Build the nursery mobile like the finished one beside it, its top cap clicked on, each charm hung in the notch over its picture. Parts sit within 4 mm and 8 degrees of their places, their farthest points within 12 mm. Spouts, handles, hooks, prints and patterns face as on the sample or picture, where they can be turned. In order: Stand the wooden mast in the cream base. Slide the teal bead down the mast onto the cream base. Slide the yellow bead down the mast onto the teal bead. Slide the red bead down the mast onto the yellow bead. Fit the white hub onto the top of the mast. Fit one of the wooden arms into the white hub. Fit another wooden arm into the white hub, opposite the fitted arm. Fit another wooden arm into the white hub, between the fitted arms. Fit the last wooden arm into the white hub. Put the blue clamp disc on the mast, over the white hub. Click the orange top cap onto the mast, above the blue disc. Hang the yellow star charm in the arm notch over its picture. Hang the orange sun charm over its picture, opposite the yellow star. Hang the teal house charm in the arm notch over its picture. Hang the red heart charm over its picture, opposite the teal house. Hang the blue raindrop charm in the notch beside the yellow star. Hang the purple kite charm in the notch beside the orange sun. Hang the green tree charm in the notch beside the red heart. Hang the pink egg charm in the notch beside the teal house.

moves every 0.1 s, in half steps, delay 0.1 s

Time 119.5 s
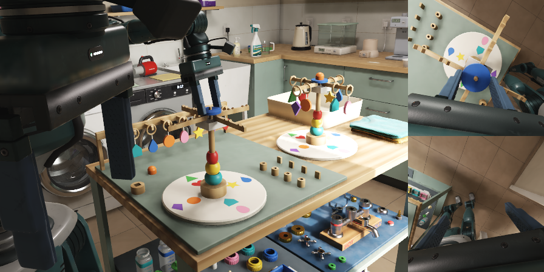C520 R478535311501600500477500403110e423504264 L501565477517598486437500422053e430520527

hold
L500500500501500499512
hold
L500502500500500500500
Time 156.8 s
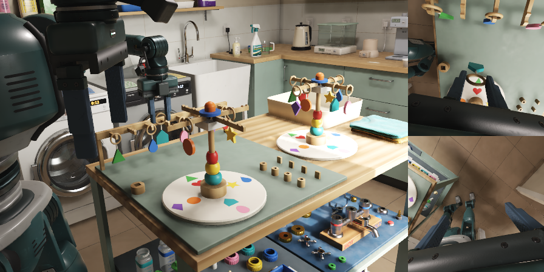C520 R470535354501600500494500400110e425504298 L466580518500600501589500546038e404524560

L586412476500552500500
L586414470500558500500
L586418462500562500500
L586422453501568499500
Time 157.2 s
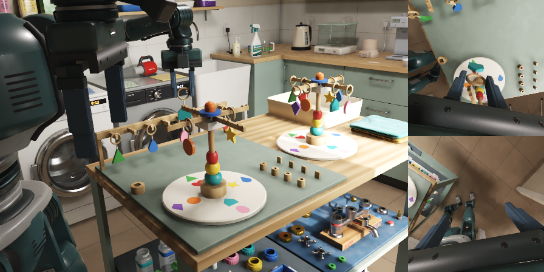C520 R470535354501600500494500400110e425504298 L487558512500600500600500503038e433521555

L588432443500576497500e605470446
L588442432499580499500e596458438
L583454422500584497500e586448431
L576464415500586497500e574446426
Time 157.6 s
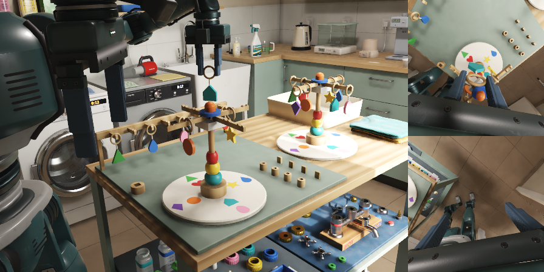C520 R470535354501600500494500400110e425504298 L506544499500600500585500448038e454513542

L571478409500586497500e571460421
L565492404499586499500e564466417
L561508400499588499500e558478414
L554518398500588497500e554494412
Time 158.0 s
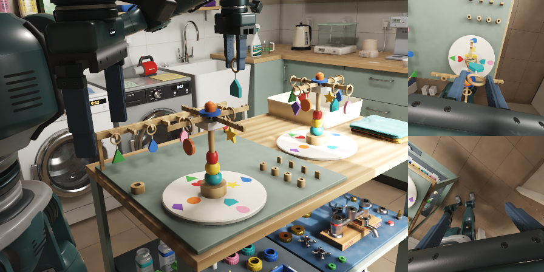C520 R470535354501600500494500400110e425504298 L520539481500600500543500410038e465506529

L547532397500586497500e548506412
L540544398499586499500
L530562402499588499500
L518574408499586499500
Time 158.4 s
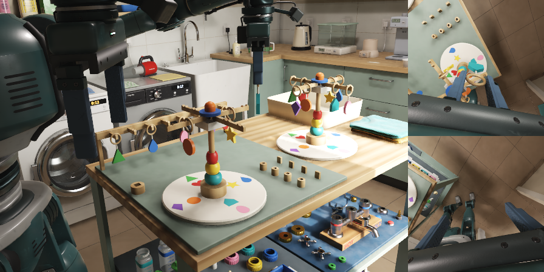C520 R470535354501600500494500400110e425505298 L531546456501600500471500404038e478508505

L503580426500578500500
L490580451500566500500
L475570483499548499500
L465554510499530499500
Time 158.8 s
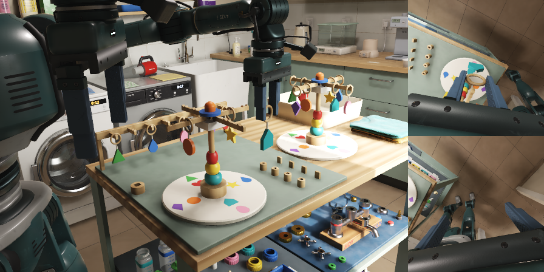C520 R470535354501600500494500400110e425505298 L531563442500600500425500434038e481516499

L463534528499514501500
L467518533
L480506523500500500500
hold
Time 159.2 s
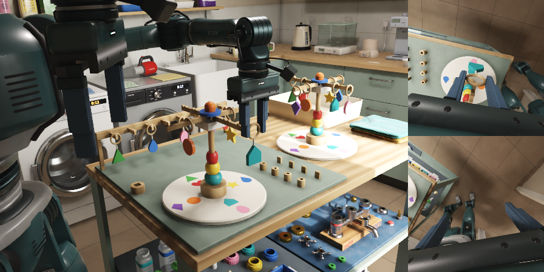C520 R470535354501600500494500400110e425505298 L523570447501600499419500441038e478518508

hold
hold
L496502507
L487502518
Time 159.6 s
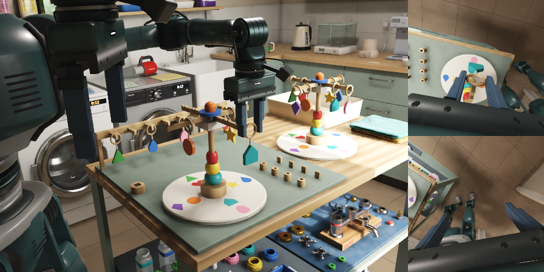C520 R470535354501600500494500400110e425505298 L523570448501600499419500441038e478518509

L479502530
L472500540
L467498547
L465498547
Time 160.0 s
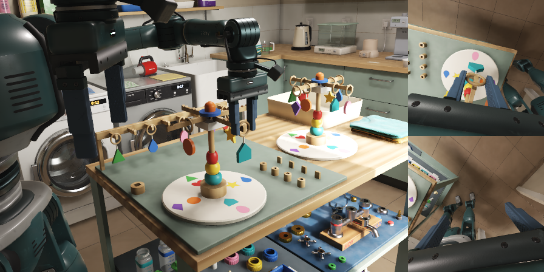C520 R470535354501600500494500400110e425505298 L518570455501600499419501441038e474519519

L467498544
L472500537
L483504523
L496510507
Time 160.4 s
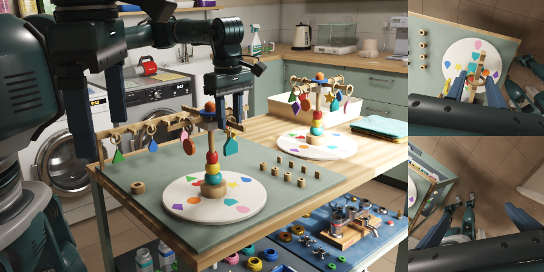C520 R470535354501600500494500400110e425505298 L511570464501600499419501441038e469519527

hold
L501504499
hold
hold
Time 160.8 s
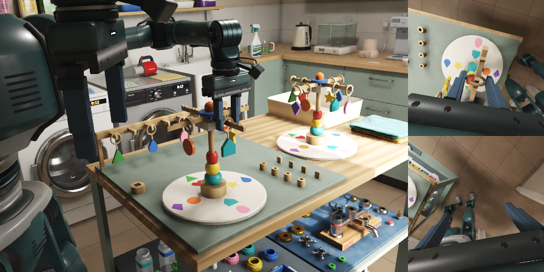C520 R470535354501600500494500400110e425505298 L511571464501600499419500441038e469520527

L500500500500500500511
hold
hold
hold
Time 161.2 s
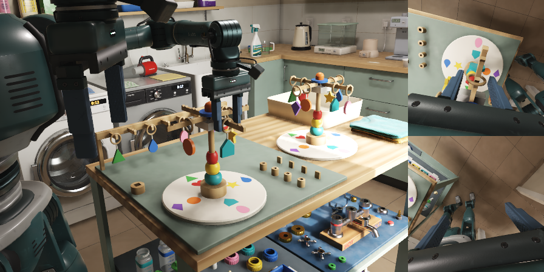C520 R470535354501600500494500400110e425505298 L511571464501600499419500441049e469520527

hold
hold
hold
hold
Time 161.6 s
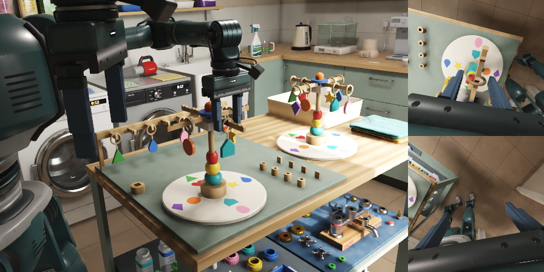C520 R470535354501600500494500400110e425505298 L511571464501600499419500441049e469520527

L500478500
L499454501
L499438507
L500436517
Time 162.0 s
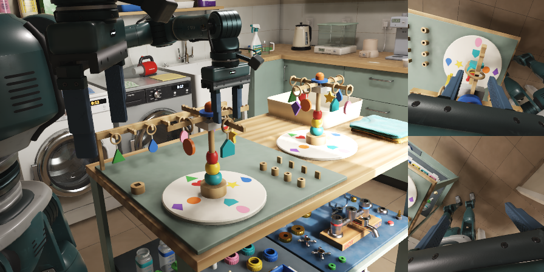C520 R470535354501600500494500400110e425505298 L511563465501600499419500441049e469516527

L501444544501500499500
L501456572503500497500
L501472598504500496500e453488552
L501486615504500496500
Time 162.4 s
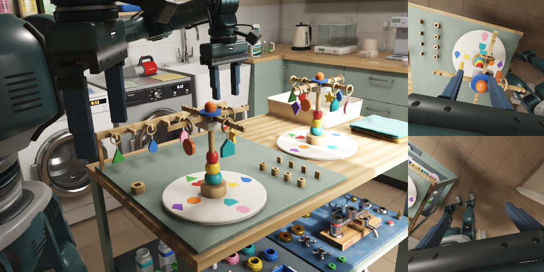C520 R470535354501600500494500400110e425505298 L511554476503600501419503441049e465513532

L501500623506500494500
L500508624506500494500
L500516624506500494500
L501520623507500493500
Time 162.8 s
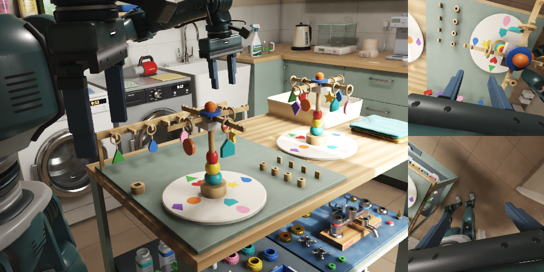C520 R470535354501600500494500400110e425505298 L511554506508600505419509441049e448516547

L501524620506500492500
L501526620506500492500
L501530620507500493500
L500532619507500493500
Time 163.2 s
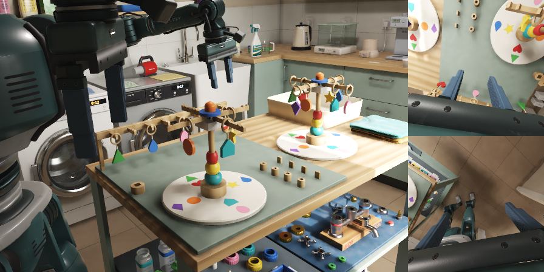C520 R470535354501600500494500400110e425505298 L512560533513599509420516442049e436520554

L500534619507500493500e455508517
L501536617506500492500e462504513
L503538616506500492500
L501542615506500494500
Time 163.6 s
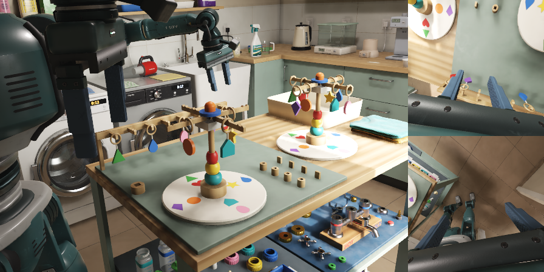C520 R470535354501600500494500400110e425504298 L512567555518598512421522443049e429521557

L500548613506500494500
L503554610506500494500
L507562603506500494500
L510568589503500494500
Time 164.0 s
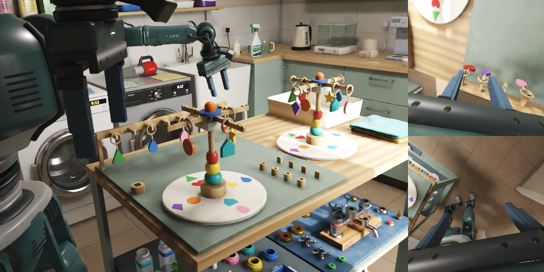C520 R470535354501600500494500400110e425505298 L513580583522596516422528444049e427524557

L513566564501500496500
L513558538
L514550517
L511542508
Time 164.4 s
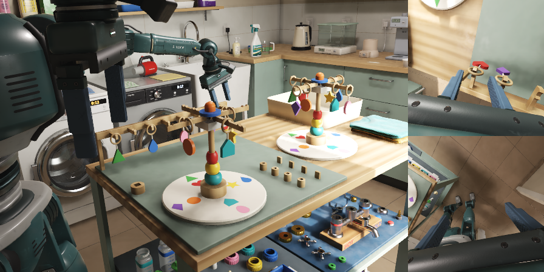C520 R470535354501600500494500400110e425505298 L515592593524596517422529444049e432527556

L510536504
L508532503
L506520503
hold
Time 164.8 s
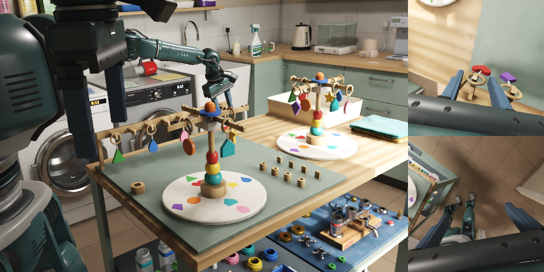C520 R470535354501600500494500400110e425505298 L517600594524596517422529444049e438530553

hold
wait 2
L501500499500500500484
hold
hold
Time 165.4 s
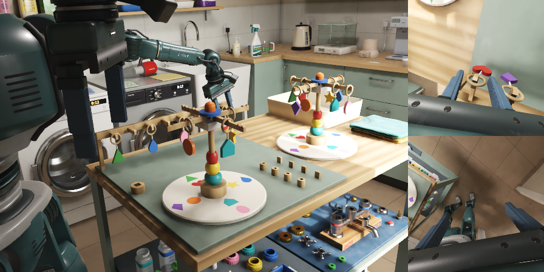C520 R470535354501600500494500400110e425505298 L517600594524596517422529444039e438530553

hold
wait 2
L500494500500500500494
L501488496
L511488483
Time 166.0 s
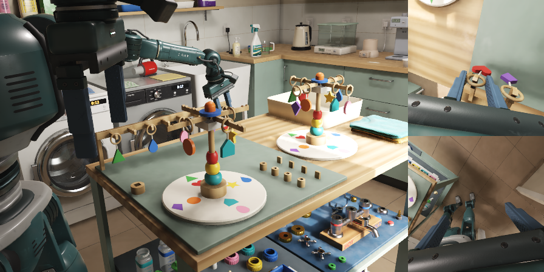C520 R470535354501600500494500400110e425505298 L517599594524596517422529444037e438530553

L524494467
L530494450
L524492439
L504484422e483480511
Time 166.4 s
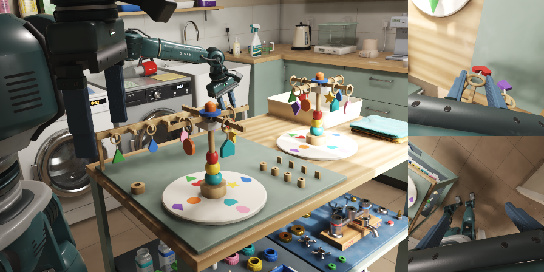C520 R470535354501600500494500400110e425505298 L522597585524596517422529444037e439529553

L483478409
L459472402
L445468402
L436466405
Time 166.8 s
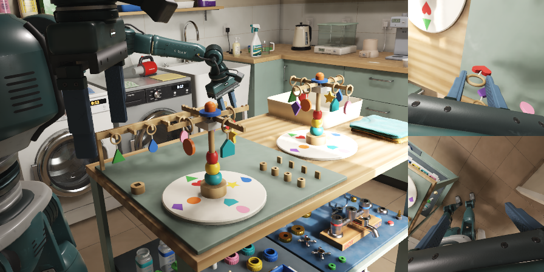C520 R470535354501600500494500400110e425505298 L517592566524595517423530444037e428525557

L431466408
L426464410
L425462411
L426464412499498501500
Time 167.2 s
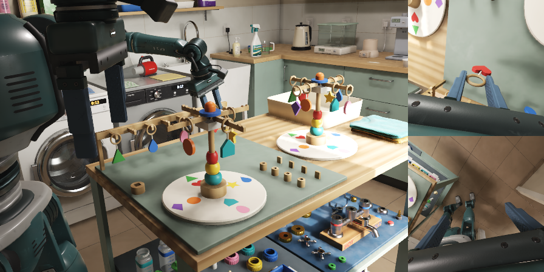C520 R470535354501600500494500400110e425505298 L504585548525595517423530444037e418525559

L428464414
L428462411
L432460410
L445464411
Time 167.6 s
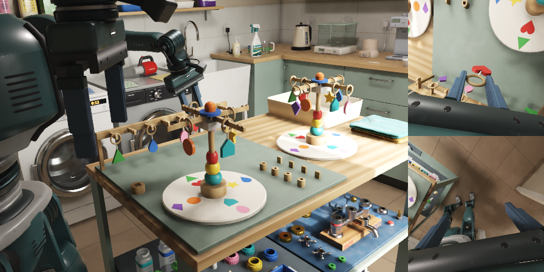C520 R470535354501600500494500400110e425505298 L486576526525595517423530444037e411525560

L462470414
L484480431
L504490451
L507496473500500500500
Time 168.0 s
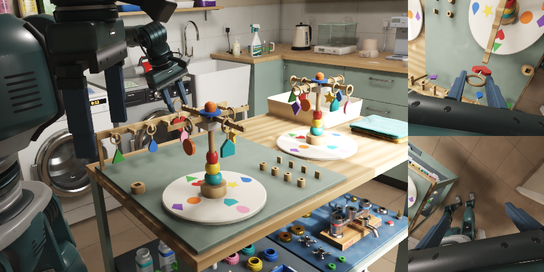C520 R470535354501600500494500400110e425505298 L479570510525595518423530444037e421523559

hold
hold
hold
L507502493
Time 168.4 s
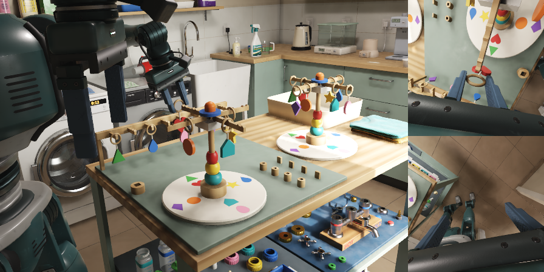C520 R470535354501600500494500400110e425505298 L480570507525595518423530443037e422523559

L514504483
Re500498500 L523504472e544488487
L530500462
L534498455
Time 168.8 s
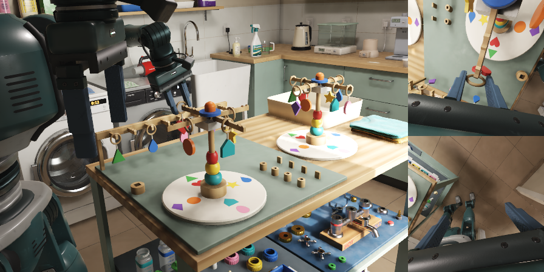C520 R470535354501600500494500400110e425504298 L483570503525595518423530443037e432521556

L534500452
L531498455
L527498462
L517506477
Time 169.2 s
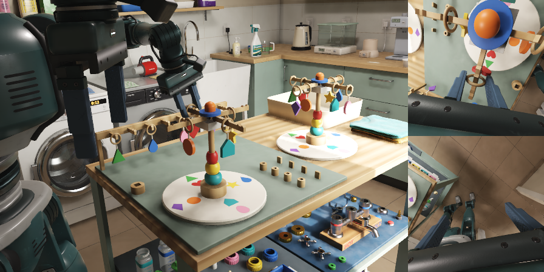C520 R470535354501600500494500400110e425504298 L491570493524595518423530444037e444520550

L506510494
L500508500
hold
hold
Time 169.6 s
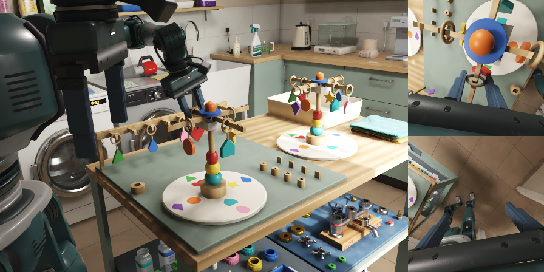C520 R470535354501600500494500400110e425504298 L492572491525595517423530443037e446521549

hold
L499500501500500500511
hold
L500500500
hold
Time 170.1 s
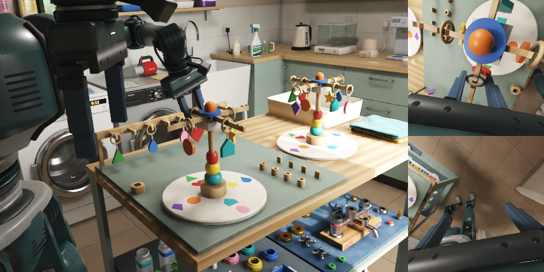C520 R470535354501600500494500400110e425504298 L492572491525595517423530443037e445521549

hold
hold
hold
hold
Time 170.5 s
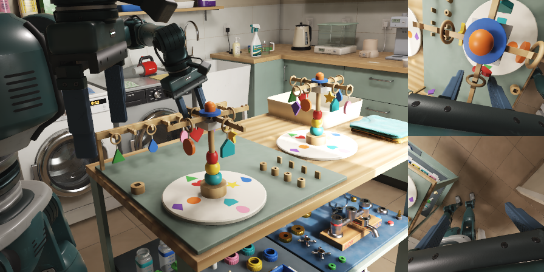C520 R470535354501600500494500400110e425504298 L492572491525595517423530443048e446521549

hold
hold
hold
hold
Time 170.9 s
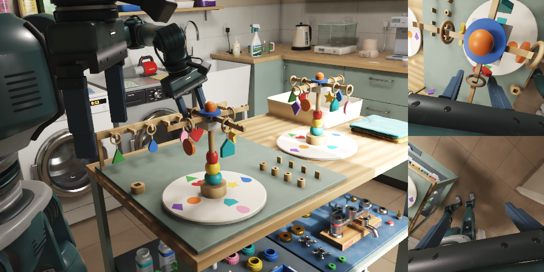C520 R470535354501600500494500400110e425504298 L492572491525595517423530443048e446521549

L494478497
L489458494
L484450496
L482452504499500501500
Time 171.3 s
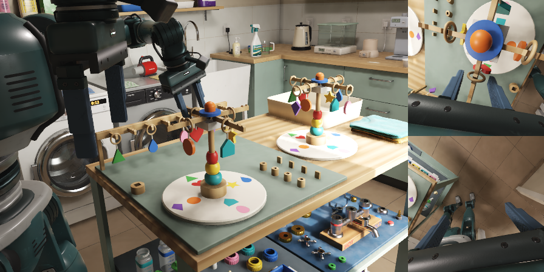C520 R470535354501600500494500400110e425504298 L490566490525595517423530444048e445519549

L473462530496500504500
L465476558496500507500
L458490582493500510500
L451504598492500514500
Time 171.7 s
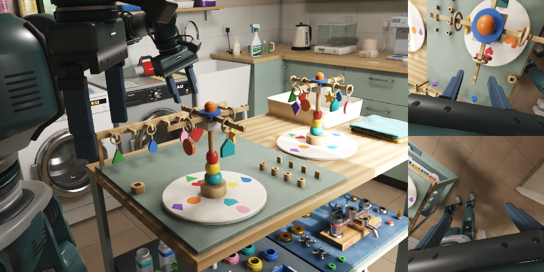C520 R470535354501600500494500400110e425504298 L485559497522596515422527443048e437518553

L445518603490500516500
L443530602492500514500
L442540598492500514500e378526506
L439548592493500513500e388526496
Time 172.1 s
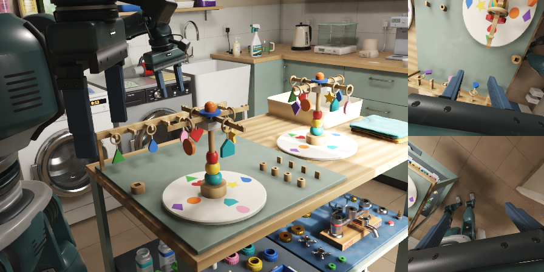C520 R470535354501600500494500400110e424505298 L472563521511599507420513441048e403525560

L439556586493500510500e397524487
L439566578493500510500
L442576566494500508500
L451580555497500506500
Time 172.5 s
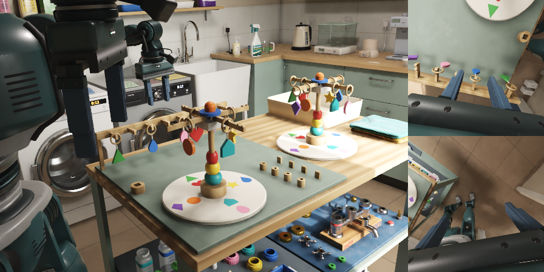C520 R470535354501600500494500400110e425504298 L459577539503600501419503441048e383528557

L466574537e462500487
L479564518e480504492
L493550507
L499540501500500500500
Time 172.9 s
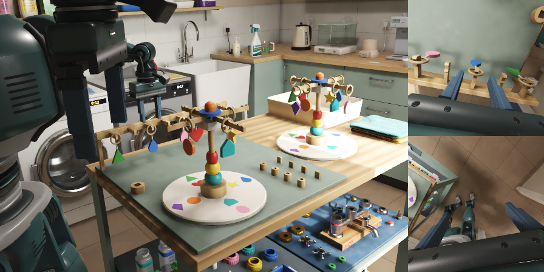C520 R470535354501600500494500400110e425504298 L452591546501600500419501441048e377529555

L500538500
L500532500
L500518500
hold
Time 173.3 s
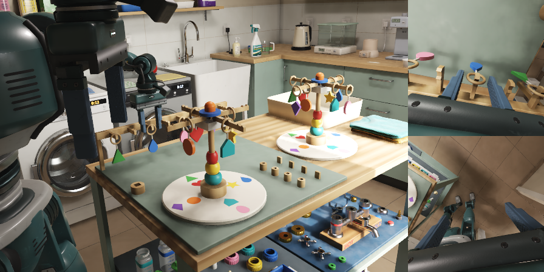C520 R470535354501600500494500400110e424504298 L452599546501600500419501441048e379528556

L500500500
hold
L500500500500500500485
hold
hold
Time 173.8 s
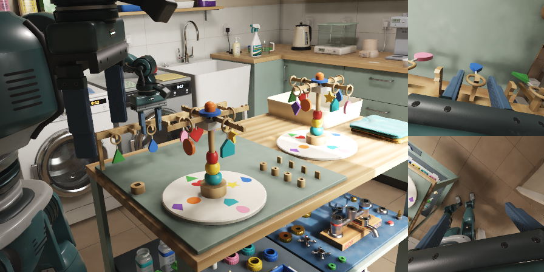C520 R470535354501600500494500400110e424504298 L452600546501600500419501441038e379528556

hold
hold
L501500499500500500493
L501500499500500500504
L500500500
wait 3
L500494500
